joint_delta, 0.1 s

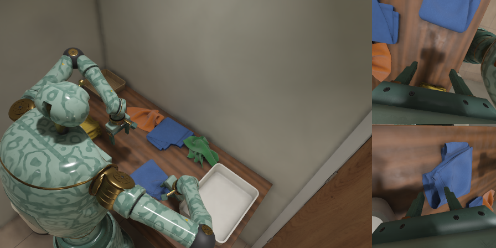R joints 60 79 -87 123 105 -52 48, 330 -258 60, 2 51 -86, -1 86 51, 50. L joints 113 21 -110 125 118 -84 34, 343 57 184, 0 0 -100, -100 1 0, 80. Torso joints 319. Base. Camera -179 -615 1249, 57 34 -75, 61 -78 10

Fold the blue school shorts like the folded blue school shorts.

R524503511518502443515500 B500500500
